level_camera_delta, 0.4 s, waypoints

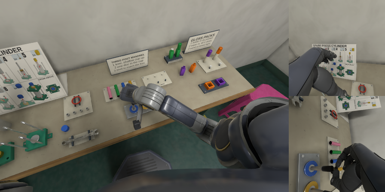R -57 525 298, 14 91 38, -94 0 33, 1, tips 18 35 106, 19 57 108, 6 44 68, -10 41 60, -21 40 54. L -395 229 174, 13 86 50, 78 22 -59, 96, tips 15 12 123, 21 -106 124, 4 -106 125, -13 -107 122, -28 -104 102. Base. Head -14 59. Camera 636, 0 86 52, 100 0 0

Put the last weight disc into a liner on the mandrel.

R500508499500500500499t500503498i500497499m500500500r500500501l500500500 L500500500500500500500 B500500500 E501500
